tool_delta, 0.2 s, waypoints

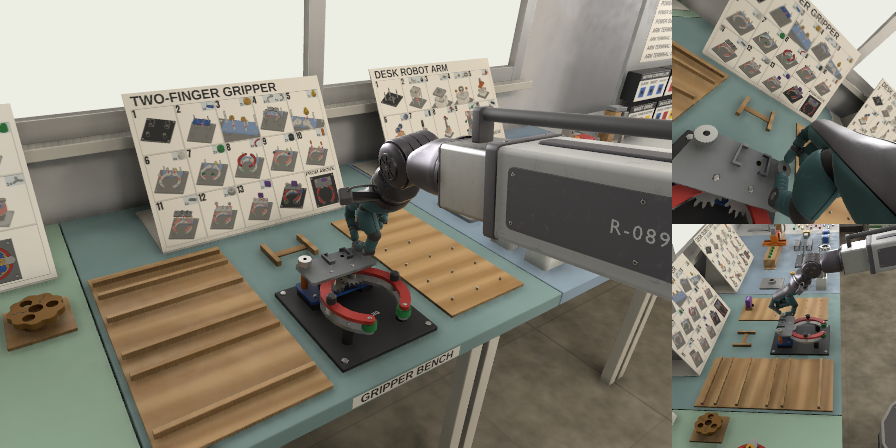R 60 443 734, -1 100 -1, -32 0 95, 0, tips 17 33 105, 18 63 103, 7 32 71, -8 28 65, -17 31 57. Base. Camera 510, 2 48 88, 100 -5 0

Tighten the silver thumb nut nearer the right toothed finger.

R502499502500499548500t502510495i501492497m500501499r500501498l500500500 B500500500
